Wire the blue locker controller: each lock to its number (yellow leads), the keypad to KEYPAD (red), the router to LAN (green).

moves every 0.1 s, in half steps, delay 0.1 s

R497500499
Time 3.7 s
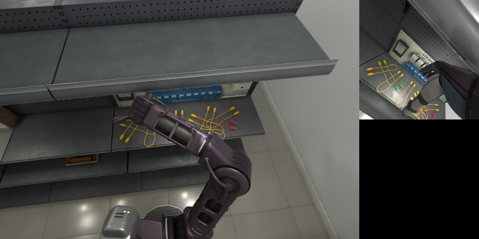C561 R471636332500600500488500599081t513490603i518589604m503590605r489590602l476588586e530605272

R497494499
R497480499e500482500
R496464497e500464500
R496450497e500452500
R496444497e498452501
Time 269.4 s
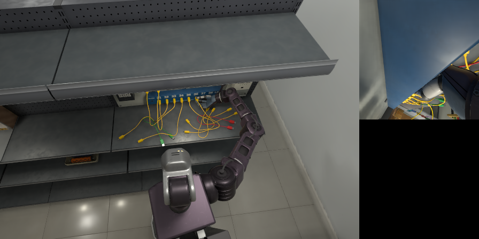C561 R526714409402490516489599495007t508531603i516551606m501552606r489544603l475545592e580682338

R495498498t505506498i501497498m502498498r500507500l500509500e516488492
R495498498t504491501i501506500m501505499r500511500l501513500e510496493
R496498500t503489501i500507500m501506499r500512500l501511500
Rt503488501i500507500m501506499r501510499l501508500
Rt501494501i500504500m501503500l501504500
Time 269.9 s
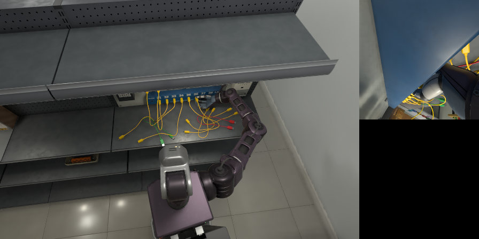C561 R526714408402489516488599495018t512525604i517555606m503556605r489553603l476557592e583681336

R500498496t500498500i500501500r501502500
R501498493t500501500i500499500m500499500
R509500491
R519502488
R530502480
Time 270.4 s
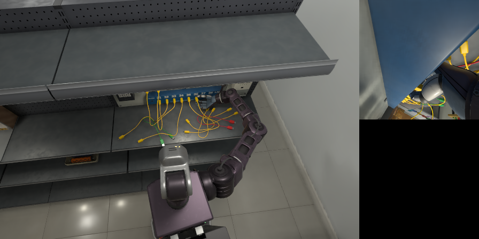C561 R527714408402489516488599495026t513520605i517558605m503558605r490559602l477561592e584681335

R536502474
R526500477
R511500486
hold
hold
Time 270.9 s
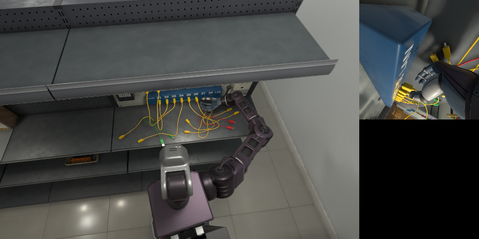C561 R533715403402489516488599495025t513520605i517558605m503558605r490559602l477561592e589680331

R499498498
hold
hold
hold
hold
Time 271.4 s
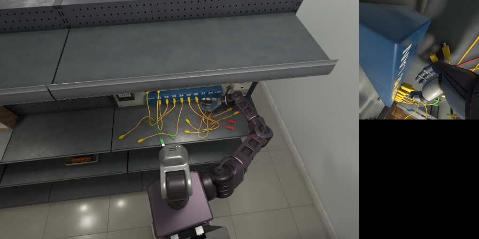C561 R533715403402489516488599495025t513520605i517558605m503558605r490559602l477561592e589680331

R488498502504498500500
R476498506507498501500
R472496510
R472496512
R476496510
R480498508
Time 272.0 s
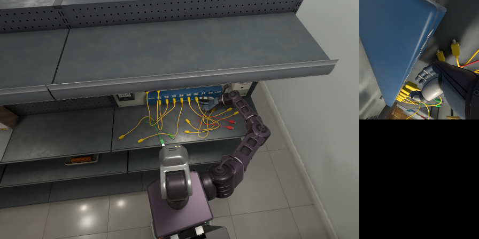C561 R528714406402488515488599498025t513520605i517558605m503558605r490559602l477561592e586681334

R484498504
R489498501
R493498499
hold
hold
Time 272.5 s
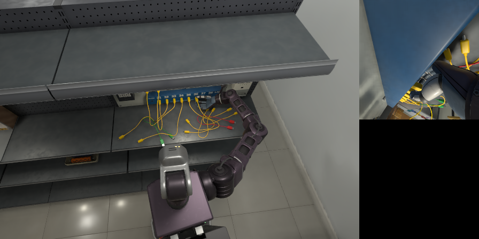C561 R525714407402488515488599498025t513520605i517558605m503558605r490559602l477561592e584682335

Rt500506500i500494500m500495500r500495500l500495500
hold
Ri500494500m500495500r499495500l500495500
Rt499505500i500494500m500495500r500495500l500494500
Rt499505500i500494500m500495500r500495500l500494500
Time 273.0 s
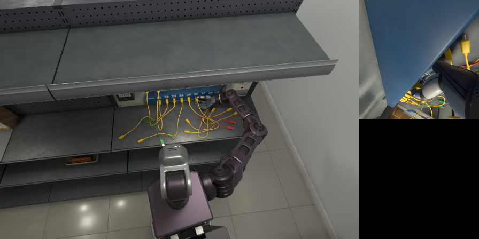C561 R525714407402488515488599498013t513526605i517552606m503552605r489553602l477554592e584682335

Rt500505500i500499500m500495500r500495500l500494500
Rt501505498i500496498m500499499r500494500l500494500
Rt501513495i500492497m500498498
Rt502520491i500487495m500495497
Rt502521491
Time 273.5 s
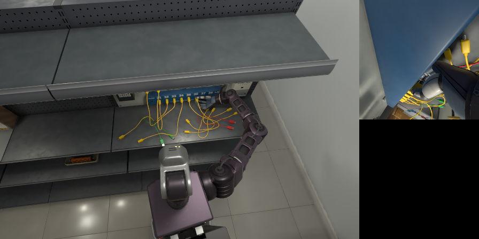C561 R525714407402488515488599498009t513529604i518551606m503551605r490545602l476546592e584682335

Rt502520492i499487495r500499500
R499498498
Rm501494497
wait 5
R498498501t504529486i499481493m500491497
R497496504t505534481i498478490m500489495
R497496506
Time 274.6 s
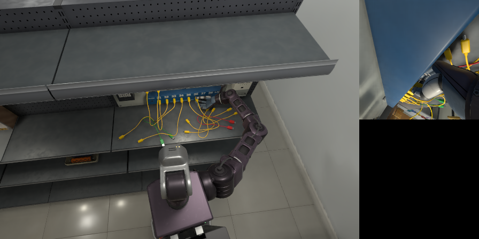C561 R525714407402488515488599498008t513530604i520550606m504551605r490544602l476546592e584682335

R496494509t505534480m500487495r500499500l500498500
R496494509i496477490
R495494512
Rt506534480i497476489r501494497
hold
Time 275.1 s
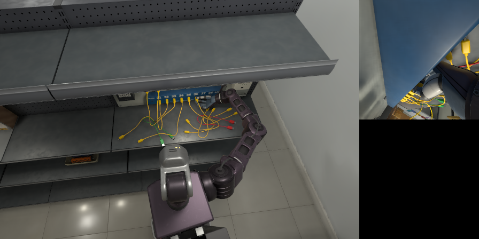C561 R525714408402489515488599498008t511532603i517552606m503552606r490544603l476545592e583682336

hold
R495498512
R494496514
R493496517
hold
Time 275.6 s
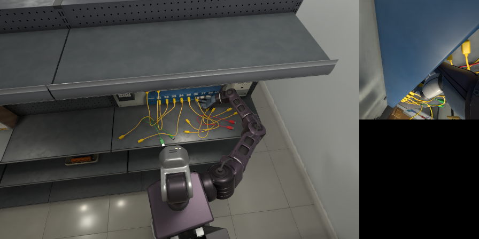C561 R526714408402489514488599498008t511532603i519551606m503552606r490543602l476545592e582682336

R493496517
hold
hold
R493494522
R494494523
hold
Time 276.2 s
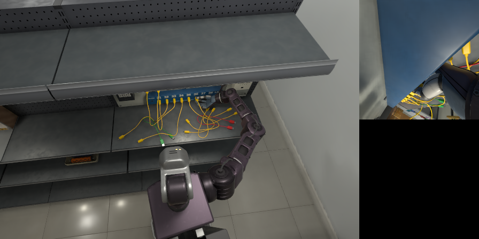C561 R526714408402489514488599497007t510532603i519551606m503552606r490543602l476545592e581682337

hold
R495494525
R493492526
R493492526
hold
